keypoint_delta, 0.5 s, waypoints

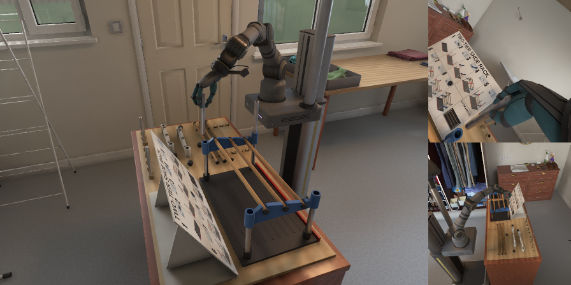R -40 362 850, -16 98 -10, -83 -19 -53, 9, tips 13 31 103, 19 53 103, 3 52 101. Base. Camera 704, -1 51 86, 100 2 0

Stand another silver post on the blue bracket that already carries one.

R494538502508499497523504507t500508497i499496499m500497499
